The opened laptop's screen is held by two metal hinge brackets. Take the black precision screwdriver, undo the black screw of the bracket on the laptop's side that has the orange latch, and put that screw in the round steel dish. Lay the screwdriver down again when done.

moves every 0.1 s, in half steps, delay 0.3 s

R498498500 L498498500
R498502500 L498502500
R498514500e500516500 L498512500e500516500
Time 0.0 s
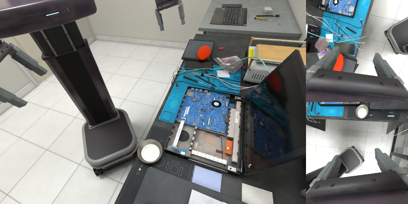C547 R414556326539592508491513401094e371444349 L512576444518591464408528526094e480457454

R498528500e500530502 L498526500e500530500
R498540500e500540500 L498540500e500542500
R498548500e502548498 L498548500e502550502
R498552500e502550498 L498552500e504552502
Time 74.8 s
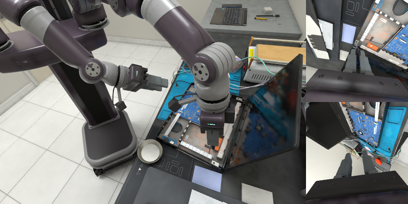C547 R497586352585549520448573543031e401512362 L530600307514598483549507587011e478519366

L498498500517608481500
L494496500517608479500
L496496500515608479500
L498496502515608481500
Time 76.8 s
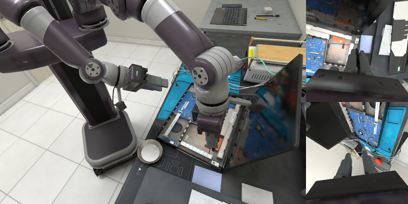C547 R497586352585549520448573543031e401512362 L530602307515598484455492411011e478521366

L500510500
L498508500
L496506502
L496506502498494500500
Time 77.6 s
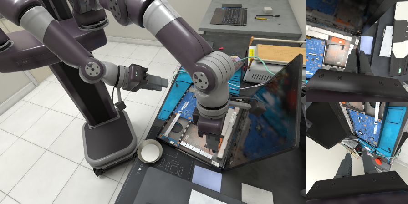C547 R497586353585549520448574543031e401512362 L531604306515597483460491409011e479525365

L496506504485392521500
L494506504485392519500
L494506504485392519500
L496506504485390521500
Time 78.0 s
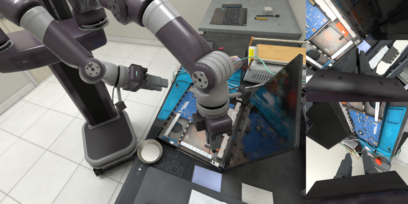C547 R497586353585549520448573543031e401512362 L531604307515597483536479409011e479525366

L496506504485392521500
L496506504485392521500
L494506504485392519500
L494506504485390519500
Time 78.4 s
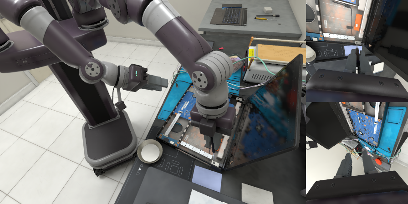C547 R497586353585549520448573543031e401512362 L531604307515597483593480468011e479524366

L496506504485390521500
L496506506483392521500
L494506506483390519500
L494506504485392519500
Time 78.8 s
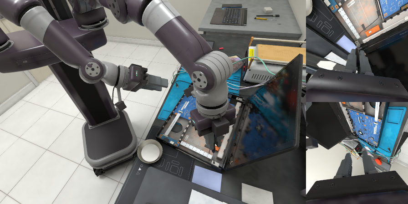C547 R497586353585549520448573543031e401512362 L530604307515597483588494547011e479524365

L496506502487392521500
L496506504485392521500
L496506504485392521500
L496506504485392521500
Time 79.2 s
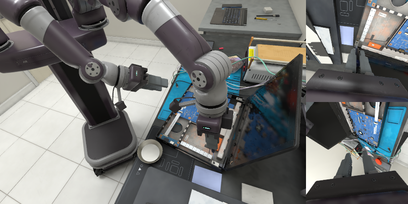C547 R497586353585549520448573543031e401512362 L530604307515597483526513596011e479524366

L494506504485392519500
L494506504485390519500
L496506504485390521500
L496506504485392521500
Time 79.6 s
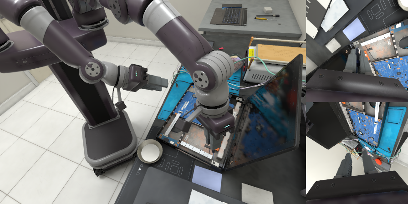C547 R497586353585549520448573543031e401512362 L530604307515597483447523582011e479523366

L494506504485392519500
L496506502487398519500
L496504502493436513500
L496502502
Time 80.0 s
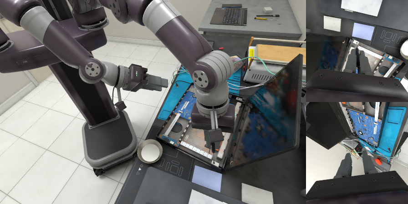C547 R497586353585549520448573543031e401512362 L530604307515597482403517514011e479523366

L496502502
hold
L496502502500498500500
hold
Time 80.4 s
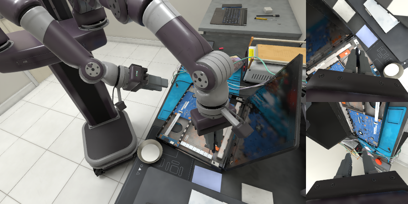C547 R497586353585549520448573543031e401512362 L530604307515597483403510476011e479524365

hold
L494482504
L494466506502508500500
L494470506508546493500
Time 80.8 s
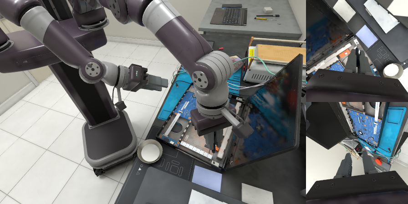C547 R497586353585549520448573543031e401512362 L530604307515597483404511475011e479524365

L494486504513584485500
L496496502515602481500
L496498502515606481500
L496498502515606481500
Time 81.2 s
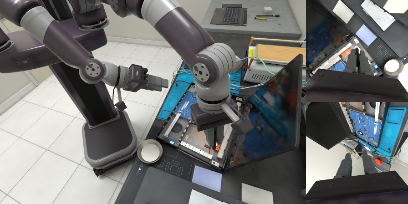C547 R497586352585549520448573543031e401512362 L530600307514598483401514499011e478519366

L496498502517606481500
L496498502517606481500
L498496502517606483500
L500496502517608483500
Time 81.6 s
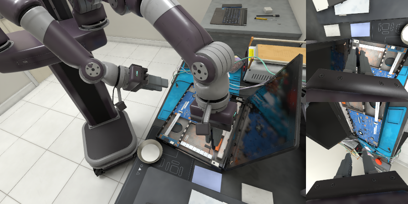C547 R497586352585549520448573543031e401512362 L530600307515597483427523564011e478518366

L498498504515608481500
L498496502515608481500
L496496502515606481500
L496498502517608481500
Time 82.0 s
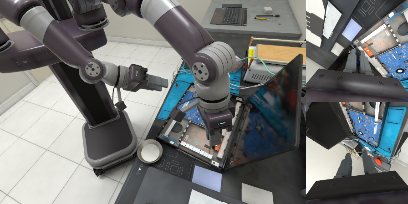C547 R497586352585549520448573543031e401512362 L530600307514598484511515598011e478519366

L498496500517606481500
L498498502515606481500
L498496502515608481500
L498496502515606481500
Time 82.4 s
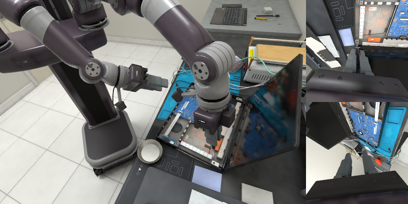C547 R497586353585549520448573543031e401512362 L530600307515598484580498560011e478519366

L496498500517606481500
L498496500517608481500
L498496500515608481500
L496498500515606481500
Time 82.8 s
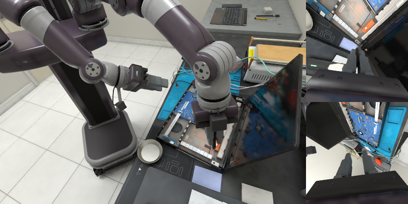C547 R497586353585549520448573543031e401512362 L530600307514598483597483483011e478520366

L496498502515606481500
L496496502515608481500
L496496502515606481500
L496496502515606481500
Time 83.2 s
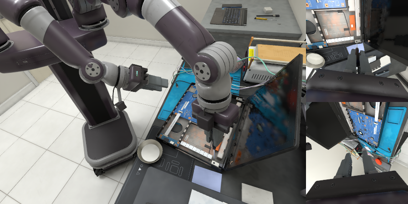C547 R497586353585549520448573543031e401512362 L530600307514598484551479416011e478520366

L496498500515600481500
L496504498509562487500
L498510500502522496500
L500506502
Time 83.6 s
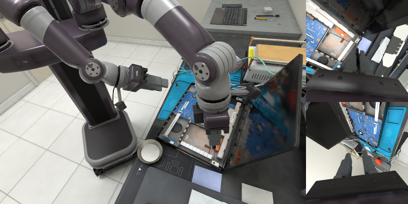C547 R497586352585549520448573543031e401512362 L530600307514598484472488405011e478520366

L500500502500500500500
hold
hold
L496504500
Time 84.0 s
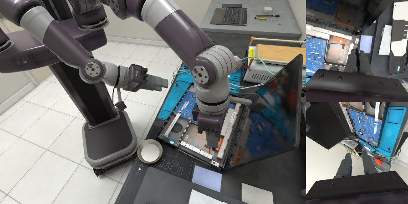C547 R497586352585549520448573543031e401512362 L530602307515597483455492411011e479521366

L496510498
L498512500
L498510500
L498506502
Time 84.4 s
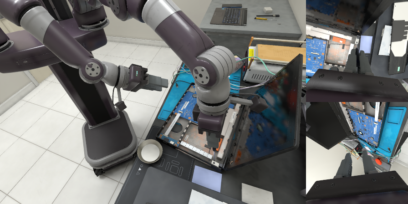C547 R497586353585549520448573543031e401512362 L530603307515598484454492411011e479523365

L494506504498492500500
L496506504493456509500
L496506502489416517500
L494506504485396519500
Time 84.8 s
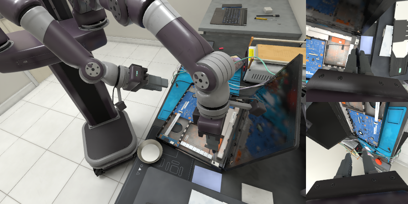C547 R497586353585549520448573543031e401512362 L531604306515597483455492411011e479524365

L494506504485390519500
L496506504485392521500
L494506504485392521500
L496506504485390521500
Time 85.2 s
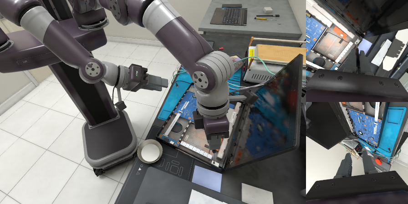C547 R497586353585549520448573543031e401512362 L530604306515597483506482402011e479524365

L494506504485392521500
L494506506483392521500
L494506504485390521500
L494506504485392521500
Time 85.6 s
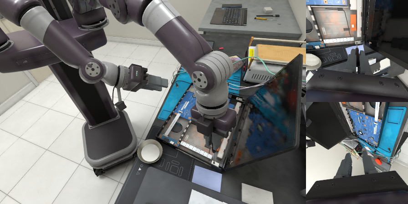C547 R497586353585549520448573543031e401512362 L531604307515597483583478449011e479524365

L494506504485392521500
L494506504485392521500
L494506504485390521500
L494506504485392521500
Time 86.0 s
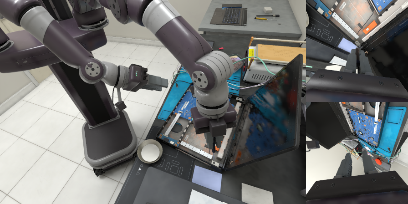C547 R497586353585549520448573543031e401512362 L530604307515597483596490528011e479523366

L494506504485392521500
L494506504485392521500
L494506504485392521500
L492506505485392519500
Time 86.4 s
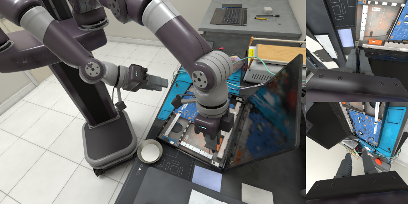C547 R497586353585549520448573543031e401512362 L530604307515597483545509589011e479524366

L492506505485392519500
L494506504485392521500
L494506504485392521500
L494506504485392521500
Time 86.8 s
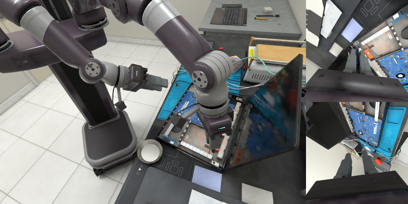C547 R497586353585549520448573543031e401512362 L530604307516597483465522591011e478523365

L494506504485392521500
L494506504485392521500
L494506502487400519500
L496504502493436513500
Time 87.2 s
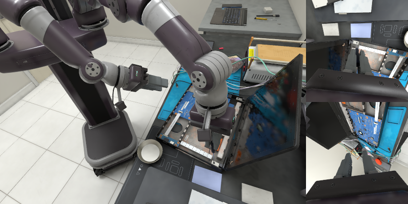C547 R497586353585549520448573543031e401512362 L530604307515597483408521534011e478523365

L496502504496476506500
hold
Le504502496
L496502502
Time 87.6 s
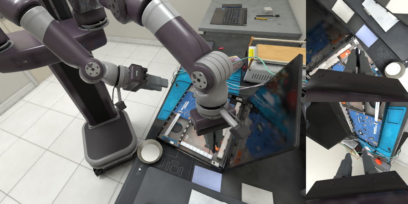C547 R497586353585549520448573543031e401512362 L530604306515597483404511476011e479524366

hold
hold
L494484506
L492466507502506500500
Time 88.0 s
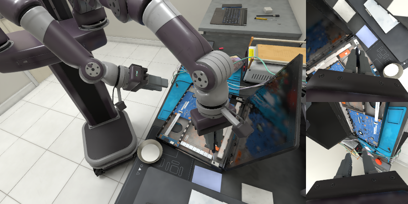C547 R497586353585549520448573543031e401512362 L530604307515597483404510475011e479523365

L492470505507544491500
L494486504513586485500
L498496502515604483500
L496498500517606481500
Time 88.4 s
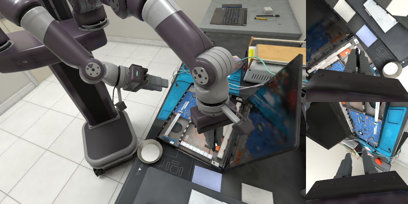C547 R497586352585549520448573543031e401512362 L530600307515597483402512482011e478518366

L496498502515606481500
L496496504515606481500
L496496504515606481500
L496498502517608481500
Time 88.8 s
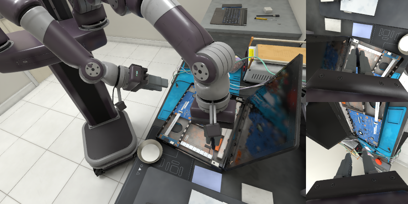C547 R497586352585549520448573543031e401512362 L530600307515598483421522557011e478518366

L498498502517608481500
L498498502515606481500
L498496502515606481500
L498496502517608481500
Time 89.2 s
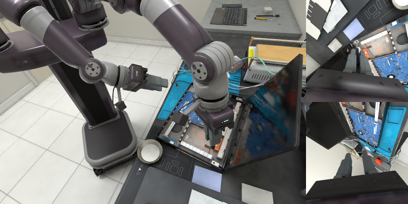C547 R497586353585549520448573543031e401512362 L530600307515597483490518598011e478518366

L498496502517606481500
L496498500517606481500
L496498502515606481500
L498498502515608481500
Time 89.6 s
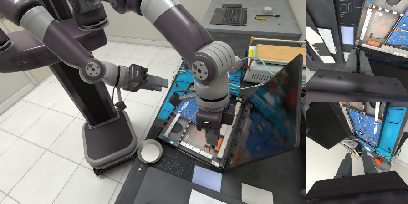C547 R497586353585549520448573543031e401512362 L530600307515597483558505581011e478518366

L498496500517606481500
L498496500517606481500
L496498502515606481500
L498496502515608481500
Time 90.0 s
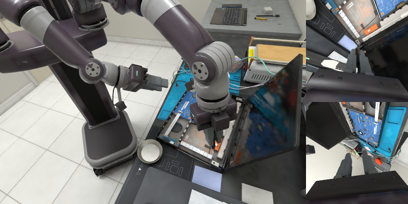C547 R497586353585549520448573543031e401512362 L530600307514597483599486503011e478519366

L498496502515606481500
L496498500515606481500
L496496500515606481500
L496496502515606481500
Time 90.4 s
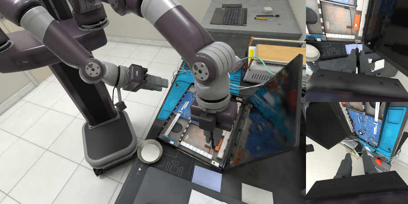C547 R497586352585549520448573543031e401512362 L530600307514598483567478429011e478519366

L498496502515606481500
L496498500515598481500
L498504498509562489500
L500510498
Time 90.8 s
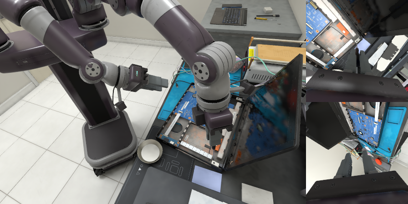C547 R497586352585549520448573543031e401512362 L530600307514598483491485402011e478519366

hold
hold
hold
hold
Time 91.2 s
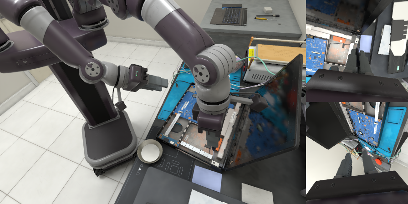C547 R497586352585549520448573543031e401512362 L530602307514598484454492411011e479522366

hold
L498504502
L500512502
L500512500
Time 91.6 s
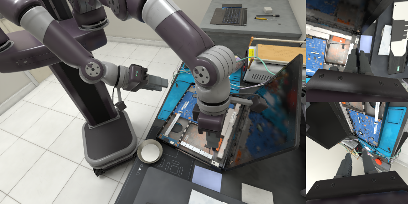C547 R497586353585549520448573543031e401512362 L530602307514598484455492411011e479522366

L498508500
L496506502
L494506504498494500500
L492506507492456507500
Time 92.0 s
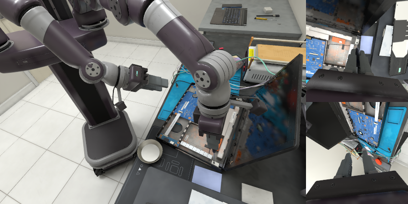C547 R497586352585549520448573543031e401512362 L531604306514598484455492411011e479525365

L494506504489414515500
L496506504487396521500
L494506504485394521500
L494506504485390521500
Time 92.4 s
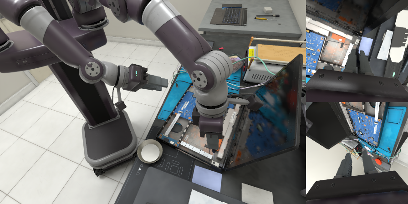C547 R497586353585549520448573543031e401512362 L530604307516597483486485402011e479523365

L494506504485392521500
L496506504485392521500
L496506506485392521500
L494506504485390521500
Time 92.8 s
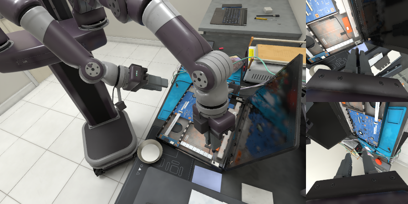C547 R497586353585549520448573543031e401512362 L530604307515597483563477426011e479523366

L494506506485392521500
L494506506485392521500
L494506506485392521500
L494506504487390521500
